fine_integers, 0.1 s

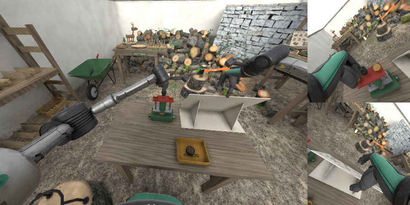R 568 -315 307, 0 0 -100, 100 -2 0, 80, tips 15 0 125, 23 94 125, 6 94 125, -10 40 66, -22 39 60. L 611 -7 254, 20 -1 -98, -98 2 -20, 0, tips 21 -44 80, 17 -50 125, 6 -44 75, -10 -40 66, -22 -39 60. Base. Head 5 40. Camera 96 8 611, 74 7 -67, 9 -100 0
56777,-31522,30668,22387,21984,45,7960,1490,-50,12463,2340,9416,12518,633,9404,12520,-1018,3979,6611,-2165,3885,5959,61138,-687,25410,-20928,21447,-2295,0,2102,-4412,8024,1677,-5015,12525,629,-4372,7461,-1012,-4001,6583,-2227,-3862,6003,0,0,0,895,6962

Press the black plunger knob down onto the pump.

57150,-31534,30450,22408,22002,-3,8013,1460,-67,12430,2337,9343,12501,630,9362,12522,-1024,3976,6601,-2115,3936,5924,61307,-491,25559,-21066,21574,-1753,0,2166,-4367,7988,1640,-4891,12509,628,-4371,7450,-1011,-4002,6571,-2223,-3862,5995,10,-16,-1,905,6964
